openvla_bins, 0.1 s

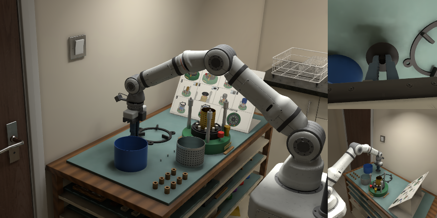R -122 108 1750, -5 93 37, 47 -30 83, 13. Base. Camera 815, 5 -93 -36

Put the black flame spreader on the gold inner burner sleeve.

141 115 126 128 128 128 0 128 128 128
